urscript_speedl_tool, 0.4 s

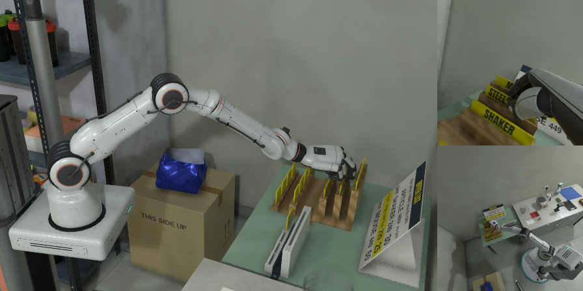R 436 874 1394, 49 85 20, 87 -45 -20, 0, tips 27 81 166, 30 101 180, 5 90 181, -14 54 83, -30 54 77. Base. Camera 1849, 0 48 88, 100 -1 0

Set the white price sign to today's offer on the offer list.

speedl(in_tool([0.008, 0.013, -0.025, 0.00, 0.00, 0.00]), a=5)
rq_move(255)
set_thumb([-0.003, -0.003, 0.002])
set_index([0.000, 0.000, 0.000])
set_middle([0.000, 0.000, 0.000])
set_ring([0.000, 0.000, 0.000])
set_little([0.000, 0.000, 0.000])
set_base([0.000, 0.000, 0.000])
